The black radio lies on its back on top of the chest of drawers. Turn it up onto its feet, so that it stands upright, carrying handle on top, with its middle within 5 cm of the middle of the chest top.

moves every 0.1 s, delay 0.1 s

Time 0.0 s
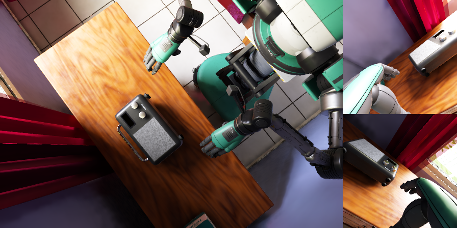C584 R496751323501600500420501440096t515488623i521606624m504606625r487607622l472604602e506739414 L538742257500600500580500560096t515512623i521394624m504394625r487393622l472396602e628726234

hold
R497501498499502498500 L497501498503497500500
R491503495497506494500 L492504494507493500500
R485505491495510489500 L487508491512488500500
R480506488493513486500 L483510488515485500500
R477507487492514484500 L481510485517483501500
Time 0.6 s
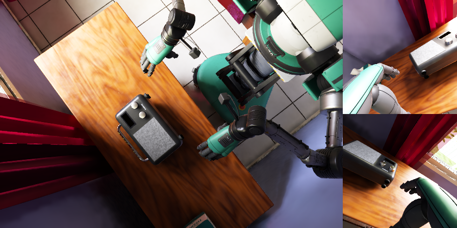C584 R490753319515599493413510451096t515488623i521606624m504606625r487607622l472604602e505741412 L533745254499599516569489571096t515512623i521394624m504394625r487393622l472396602e625728234

R477508487492514484500 L482510485518482501500
R477508488492515484500 L483511485518482501500
R477508489492515485500 L482511485517482501500
R478508489492515485500 L482511484517482501500
R477509489492515485500 L483511484517482501500
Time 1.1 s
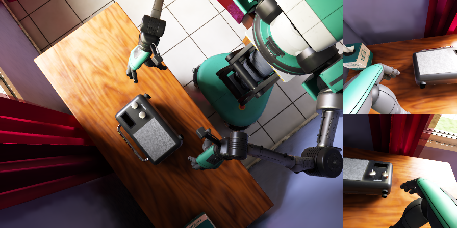C584 R480757312537589473409529471096t515488623i521606624m504606625r487607622l472604602e504744408 L523751247489589543545466582096t515512623i521394624m504394625r487393622l472396602e620732235

R477508488492514484500 L483513484517482500500
R477509489492514484500 L483513484518482500500
R478509489492515485500 L484513484518482501500e491507503
R478510490492515485500 L484513485517483501500e492506503
R478509490492515485500 L485512484517482501500
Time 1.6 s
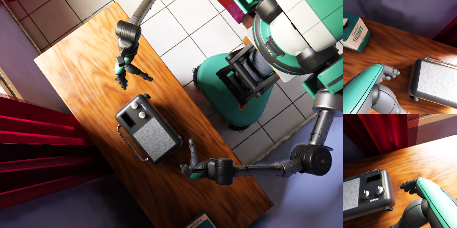C584 R467761304551568447417555491096t515488623i521606624m504606625r487607622l472604602e503748401 L512758239468569565516436575096t515512623i521394624m504394625r487393622l472396602e613737237

R478511490492515484500 L485514484517482500500
R477509490492515484500 L485513484517482501500
R478511490492515484500 L485514485518482501500
R479510491492514486500 L487514485517483501500
R481510492493513487500 L488513487515485501500
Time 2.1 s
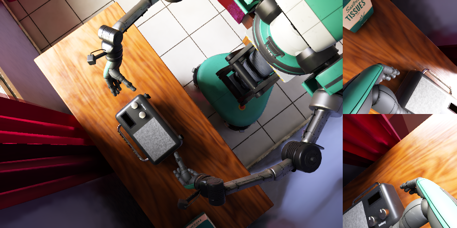C584 R454767298550543424436577501096t515488623i521606624m504606625r487607622l472604602e503752394 L503765230444546570494414551096t515512623i521394624m504394625r487393622l472396602e607742240

R485508494495511488500 L490511489513487500500
R488506495496509491500 L492508492510489500500
R493503497497505495500 L495504495506493500500
R498501499
R500500500500501500500
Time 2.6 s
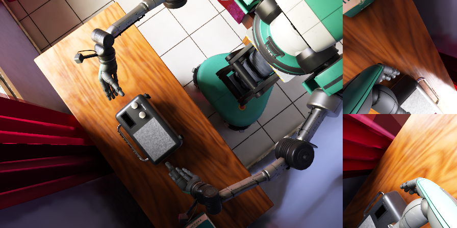C584 R449769295544530416448585503096t515488623i521606624m504606625r487607622l472604602e503753390 L499769227433535566487407536096t515512623i521394624m504394625r487393622l472396602e604744242

L501500500
hold
hold
R501501498 L499502502
R506508491501500501500 L493510508499499499500
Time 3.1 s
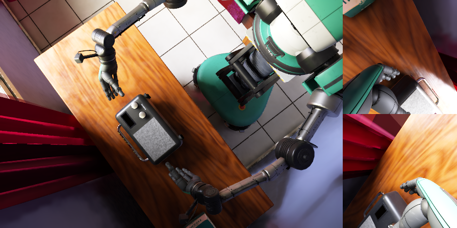C584 R449769295544531415448585504096t515488623i521606624m504606625r487607622l472604602e503753390 L499769227433535566487408536096t515512623i521394624m504394625r487393622l472396602e604745242

R511515484502500502500 L487518514498499499500
R512517481502500502500 L484518516497499499500
R511514481502501502500 L484514516498499498500
R511508482 L485508515
R512504484 L487504515499500499500
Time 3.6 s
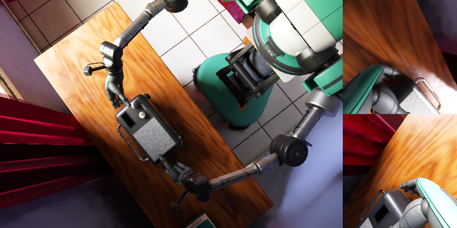C584 R454777285542535416445583507096t515488623i521606624m504606625r487607622l472604602e504756387 L491777235433539564484409539096t515512623i521394624m504394625r487393622l472396602e599747245

R512502485 L489502515
R512500486 L489500514
R513500485 L488500516
R512500485m500493502 L488500515m500507502
R510498487i500495502m500490503r500496501 L489498514i500505502m500510503r500504501
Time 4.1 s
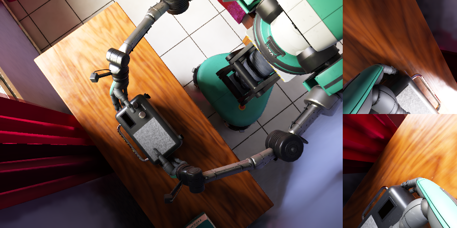C584 R457777282539538416443582511096t515488623i521610622m504614623r488610620l472604602e504756386 L489777238434543561481411542096t515512623i521390622m504386623r488390620l472396602e596746248

R510494488i499493503m499488504r500495502 L491494513m499512504r500505502
R512485489495497498500i499492503m499486504r500493502 L493485514504501505500i500508503m499514504r500507502
R515476490494497499500i500490504m500484505r500492503 L495476515503501506500i500510504m500517505r500508503
R518469492493497500500i500488505m500481505r500490503 L499469517501502508500i500511504m500519505r500510503
R520467493491497501500i501487505m500478505r500489503 L501466519500502509500i500513505m499522505r500511504
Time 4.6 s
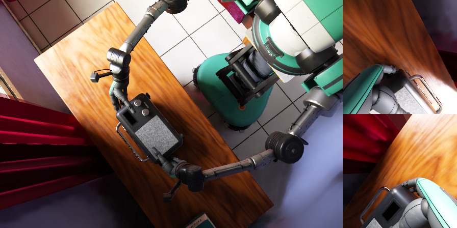C584 R458770282537539416441580511096t515488623i520612622m504617623r487613620l472604602e503754387 L489770239433545559482413545096t515512623i521388622m505383623r487387620l472396602e598744246

R522466494489496504500i501486505m500476504r500488504 L503465520499502511500i500514505m499524504r500513504
R523469495488496506500i501485505m500474504r501487504 L504467522497503514500i500515505m499526504r500513504
R524474495486495508500i501485505m500473504r501487504 L504472523495503516500i501515505m499527504r500514504
R525480495484495510500i502484505m499472503r501486504 L505478524494503518500i501515505m499528503r501514503
R526486495483495511500i502484505m499471503r501486503 L505484524494504519500i502515505m499528503
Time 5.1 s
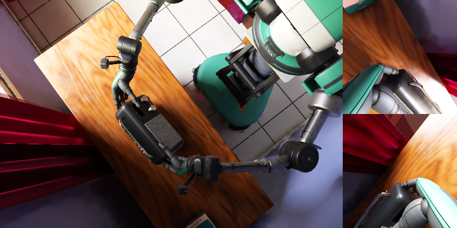C584 R463757285530533411427568501096t515488623i520609623m505613624r487610621l472604602e504754399 L494757242425541552497419559096t515512623i520391623m504387624r487391621l472396602e611744238

R526490495483494511500m499471503 L505488524493505519500i502515505m499529502r501513503
R525494495483493512500i503485505m499471502r501487503 L504492524493505519500i502515504m499529502r501512503
R523498494483493512500i503485504m500471502 L502495524493505519500i502515504m499529502
R521501493484493510500m500471501 L501498523494506518500i502514504m500529502
R520502492485493508500m500472501 L499499523495506517500m500529502
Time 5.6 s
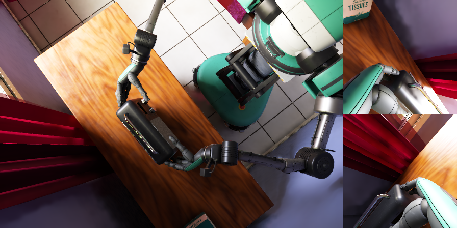C584 R467757288523521405411545488096t515488623i520602625m504607625r488603623l472604602e508760413 L500755244416532545516436575096t515512623i520394624m504391624r487395622l472396602e625750233

R519502491488493507500i503491503r500494501 L497499521497506515500m500530501r501509502
R519500490490493504500i503493502r500496501 L496498520499507512500i503514504r501508502
R518498489493492501500i503494502r500497500 L495497519501507508500i503513504m500530501
Ri503494502r500498500 Lr501506501
Rm500476502r500499500 Li503511503m500529501r500505501
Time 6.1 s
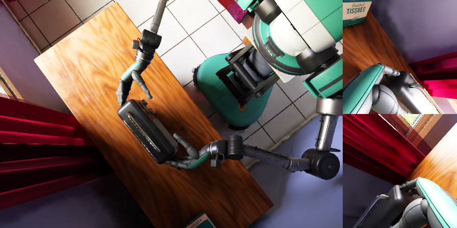C584 R468758290522515404408535484096t515488623i520603625m504606625r488602623l472604602e510763417 L501757245413527542522444580096t515512623i521397625m504394625r488398623l472396602e630754233

R516496487i504494502r500499500 Li503510503r500503501
R516496487496493499500i504495502r500500501 Li503509503r500502501
Rr500500501 Li503508502r500501500
Ri504494502 L493494518i503507502r500501500
Ri504494502m499473502r500499500 Lr500500499
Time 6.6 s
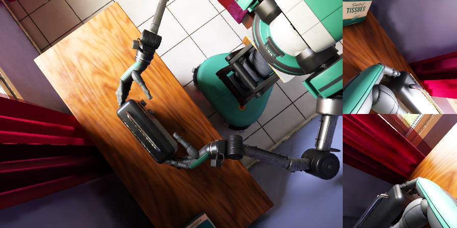C584 R468759289522515403408535485096t515488623i521604625m504608625r487605622l472604602e510763417 L501757245413526542522444580096t515512623i521398625m504394625r488397623l472396602e630754233

Ri504494502m499472502 Li503506502r500499500
Ri503494502r500499500 Li503505501m499528501r500499500
Lr500498500
Ri503494502m500471501r501499500 Li503505501
Rm501470501r501500500 Li503504501r500498500
R517497488494492500500i503495502 L493496518501506507500i503503501
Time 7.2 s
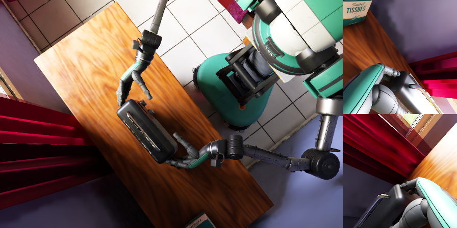C584 R468759289522515404408535485096t515488623i521605624m503609625r487606622l472604602e510763417 L501756245413526542522444580096t515512623i521397625m504393625r488395622l472396602e630754233

R517500489491493504500 L494500519499506510500r500499499
R518503490489493506500m501469501 L495503520498507512500i503502501
R518505490489492507500m501468501r500499500 L496504520497507513500
R518504489491492505500i502494502 L496503519498507511500
R518503488m501467501 L494502518i503503501
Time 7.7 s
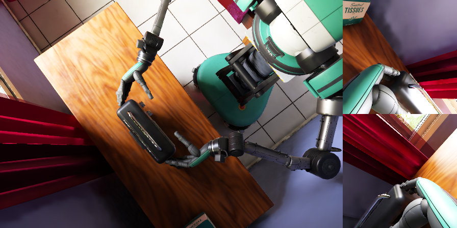C584 R468762290520508402404523482096t515488623i523606624m504609625r488607622l472604602e513768419 L502759246411520540528454584096t515512623i521395624m503392625r487394621l472396602e634758233

R518501488i501494502 L493501517m501531502
R518500487m500466501 L493501516
Ri500494501m500466500r500500499
L493500515m499531501
Rr500501500 Li500501500
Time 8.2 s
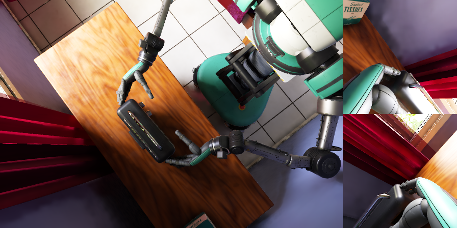C584 R468763291520507402404521482096t515488623i523605624m504608625r488606621l472604602e513770419 L502760247410519540528456585096t515512623i523396625m505393625r487393621l472396602e634759233

Ri499495502
Li499501500
R514499488 L495500512504506503500i499500499
R507500492 L497501506503505501500i499499499
R500499497498492497500 L499500498503502498500i499497498
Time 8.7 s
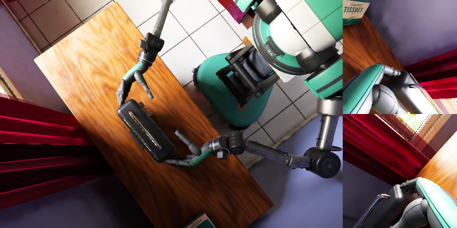C584 R468763290521507402404521481096t515488623i522604625m504607624r488607621l472604602e513769419 L502761246410518540528456585096t515512623i522398625m505395625r487393621l472396602e634759233

R495497504500493496500i499498501m501470501 L501496491504499495500m499526501e498490498
R493490515502495495500i499503499m500478500 L502484486505497492500m499518500e492483498
R492481528503497494500i500504498m500488500 L502468481506496489500m500508500e486476498
R491474537505498494500i500505498m500512501 L502458478506496487500i500496499m500487501e480472500
R494472537505498494500m500525500 L499452479506498486500m501476500e474470503
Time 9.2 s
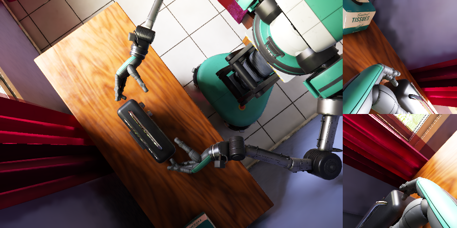C584 R463758300526508404407530477088t515488623i521602625m504578626r488607621l472604602e513756427 L503752238411530535515447583088t515512623i521398625m503420627r487393621l472396602e629750233

R498473530505499495500m500524499 L498454482507499488500m501477498e474470505
R501479522504499496500m500516498 L498462486507500491500e477474506
R502485513502499497500 L499476490504500494500
L500489496m500498500
R501498500 Lm500499500
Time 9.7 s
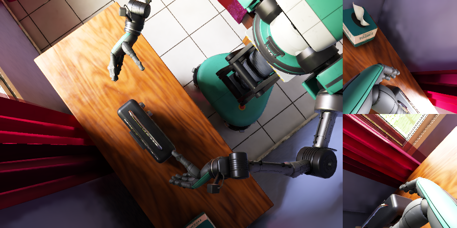C584 R462747312528513405410538478096t515488623i521601626m504606625r488607621l472604602e516750434 L502734230417542538503437577096t515512623i521394624m504394625r487393621l472396602e619738235

R500499499500500500500
hold
R500500500
hold
hold
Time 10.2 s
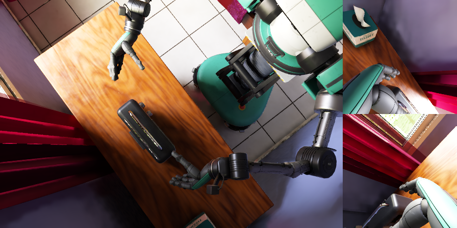C584 R462747312529513405410538478096t515488623i521601626m504606625r488607621l472604602e516750434 L502734230417542537503437578096t515512623i521394624m504394625r487393621l472396602e619738235

hold
hold
hold
L500500500
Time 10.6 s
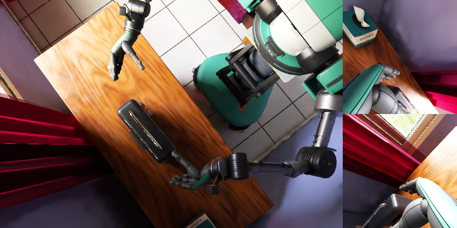C584 R462747312529513405410538478096t515488623i521601626m504606625r488607621l472604602e516750434 L502734230417542537503437578096t515512623i521394624m504394625r487393621l472396602e619738235

done
